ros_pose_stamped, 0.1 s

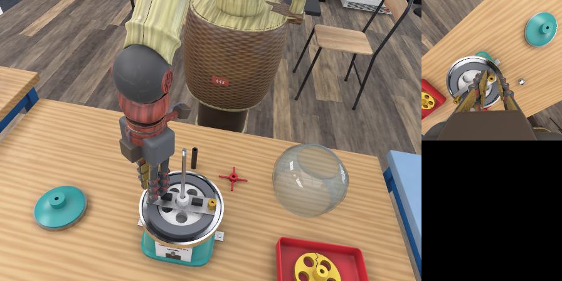R 724 -30 890, 1 0 -100, -45 -89 -1, 24. Base. Camera 1051 134 1422, -68 -11 -73, -26 96 9
pose: {position: {x: 0.7242, y: -0.0301, z: 0.8898}, orientation: {x: -0.972, y: 0.234, z: -0.003, w: 0.002}}
gripper: {position: 0.0244}
base: {forward: 0.0000, left: 0.0000, turn_left: 0.000}

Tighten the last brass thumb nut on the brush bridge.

pose: {position: {x: 0.7245, y: -0.0302, z: 0.8901}, orientation: {x: -1.000, y: -0.026, z: -0.004, w: 0.000}}
base: {forward: 0.0000, left: -0.0002, turn_left: 0.000}
